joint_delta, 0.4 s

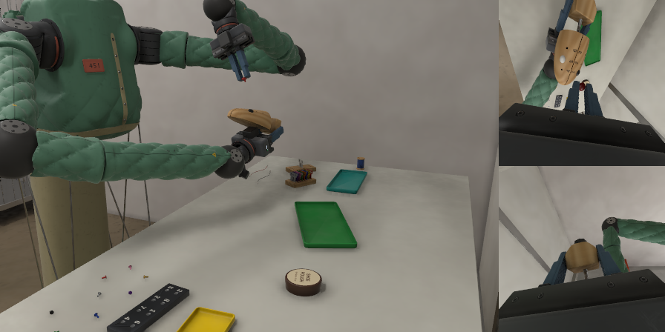R joints 66 32 -91 102 31 30 36, 700 163 221, 0 96 27, -100 0 0, 53. L joints 82 38 -67 126 67 -99 1, 682 53 385, 47 -11 -88, 87 20 45, 11. Torso joints 714. Camera 1408 -907 459, -57 78 -26, 81 59 0

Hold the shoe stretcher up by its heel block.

R502500499501500497501490 L485497484531481496515495
